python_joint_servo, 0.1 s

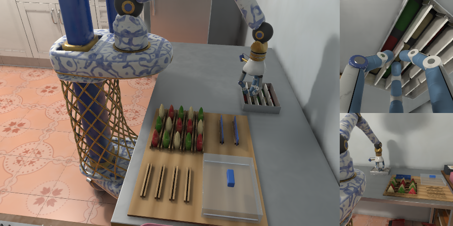R joints -12 56 -25 90 31 40 -28, 576 -48 42, 1 -2 -100, 100 2 1, 13, tips 0 -14 146, 12 7 146, -13 7 147. Torso joints 579. Base. Camera 354 -1044 629, -10 80 -60, 99 13 2
arm.servo_j([-0.210, 0.985, -0.429, 1.567, 0.539, 0.696, -0.487])
arm.gripper.move(0.013)
arm.move_thumb(0.000, -0.014, 0.146)
arm.move_index(0.012, 0.007, 0.146)
arm.move_middle(-0.013, 0.007, 0.147)
torso.move(0.579)
base.move(0.000, 0.000, 0.000)

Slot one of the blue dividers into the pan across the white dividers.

arm.servo_j([-0.242, 0.927, -0.481, 1.586, 0.543, 0.752, -0.495])
arm.gripper.move(0.018)
arm.move_thumb(0.000, -0.017, 0.146)
arm.move_index(0.015, 0.008, 0.146)
arm.move_middle(-0.015, 0.009, 0.147)
